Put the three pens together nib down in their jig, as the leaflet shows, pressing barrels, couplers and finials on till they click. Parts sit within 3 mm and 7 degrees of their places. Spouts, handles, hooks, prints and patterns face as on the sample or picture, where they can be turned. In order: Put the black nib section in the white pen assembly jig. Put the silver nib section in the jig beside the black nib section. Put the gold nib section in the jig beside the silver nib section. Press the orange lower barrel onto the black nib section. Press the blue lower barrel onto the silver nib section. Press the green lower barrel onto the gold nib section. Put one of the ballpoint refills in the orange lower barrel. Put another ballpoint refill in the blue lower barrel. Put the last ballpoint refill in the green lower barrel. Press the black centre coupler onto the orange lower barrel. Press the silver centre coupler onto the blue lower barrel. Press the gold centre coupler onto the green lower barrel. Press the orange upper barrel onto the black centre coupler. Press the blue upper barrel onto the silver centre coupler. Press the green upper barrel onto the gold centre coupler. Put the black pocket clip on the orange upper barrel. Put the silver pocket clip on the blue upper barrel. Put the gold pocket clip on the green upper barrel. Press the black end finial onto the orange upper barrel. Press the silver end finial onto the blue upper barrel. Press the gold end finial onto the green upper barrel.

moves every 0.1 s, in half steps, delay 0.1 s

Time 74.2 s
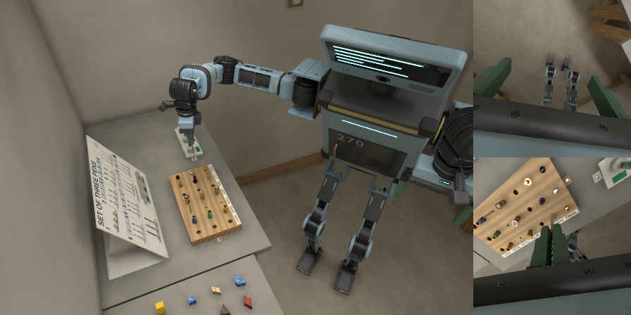C543 R456698482500600500501500600004e488663546 L599651359500600500415500553110e668631363

R472506600
R469508601e537506554
R470508600e537510548
R472508600e533510540
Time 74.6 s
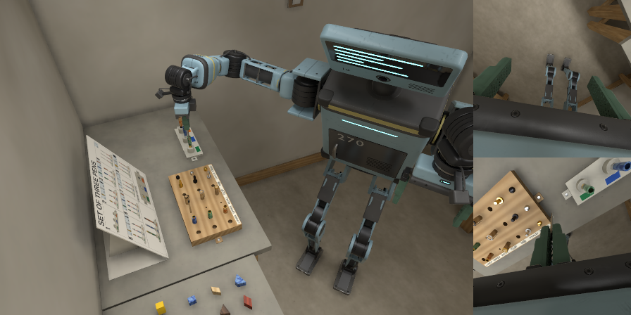C543 R450699504500600500500500600004e497663559 L599651359500600500415500553110e668631364

R472508600
R470508600
R472508598e529486528
R474506593
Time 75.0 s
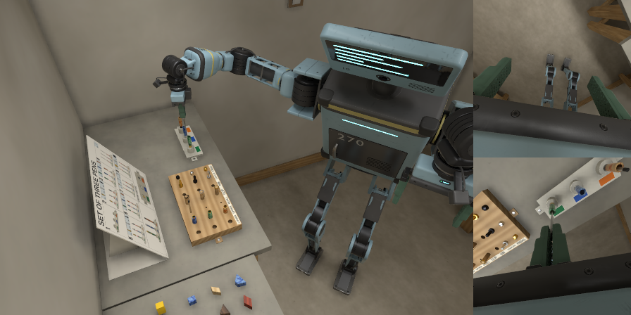C543 R444701526501600500500500600004e504665568 L599651359500600500415500553110e668631363

R478504573
R485504546
R493502521
hold
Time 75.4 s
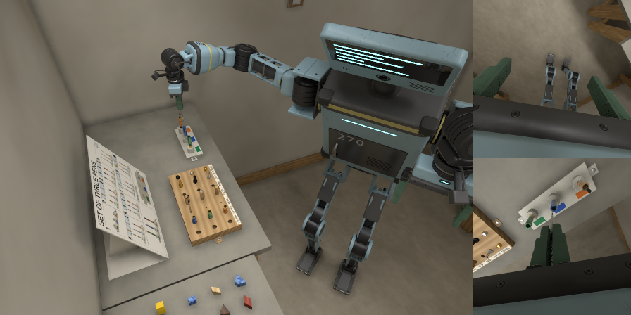C543 R440702540500600500501500600004e508663571 L599651359500600500415500553110e668631364

hold
hold
R500522500
R497546501
R497562501
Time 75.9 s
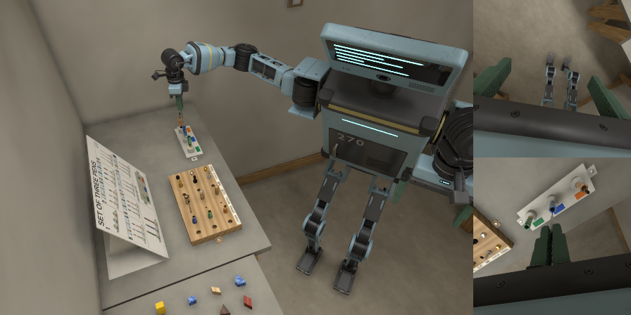C543 R440704541500600500500500600004e508663571 L599651359500600500415500553110e668631364

R500570500e503512503
R500564500
R500550500
R502534501
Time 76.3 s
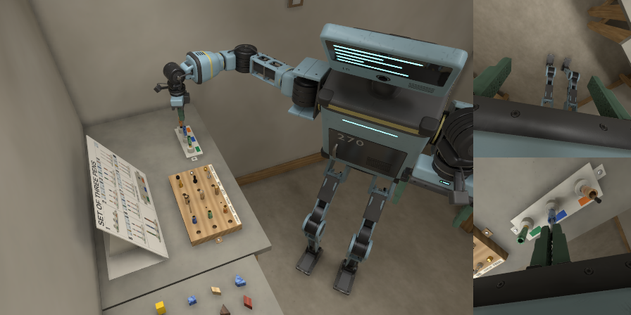C543 R440718541500600500501500600004e509664572 L599651359500600500415500553110e668631363

R502524501
R500518500
R500514500
hold
